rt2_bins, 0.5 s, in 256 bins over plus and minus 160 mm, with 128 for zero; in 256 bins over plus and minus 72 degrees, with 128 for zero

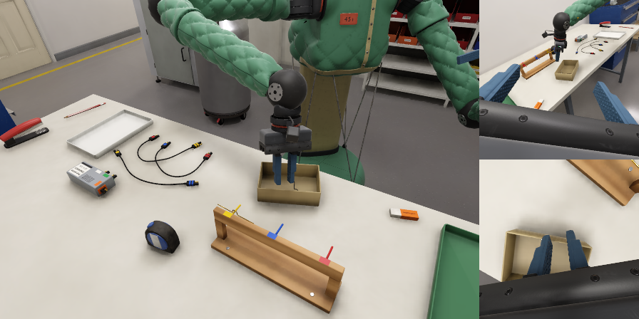R 840 -433 98, 31 -5 -95, 17 -98 10, 23. L 725 51 311, 16 -97 -16, -91 -8 -40, 110. Camera 1352 -559 577, -78 3 -62, 8 100 -5

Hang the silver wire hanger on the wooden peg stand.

0 111 153 111 132 156 91 202 128 128 128 128 128 128 0
